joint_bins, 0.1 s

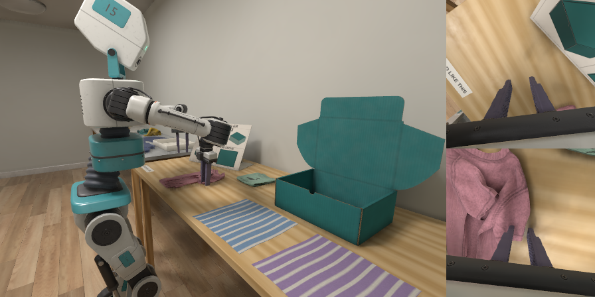R joints 70 30 -89 101 -107 80 70, 423 -77 14, 0 9 -100, 4 -100 -9, 30. L joints 75 55 -77 105 -98 93 119, 453 279 108, 0 1 -100, 95 -32 0, 40. Torso joints 374. Base. Camera -85 -1043 405, 53 83 -20, 84 -54 0

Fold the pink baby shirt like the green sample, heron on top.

127 128 128 128 127 127 128 60 128 128 128 128 128 128 128 80 128 128 128 128
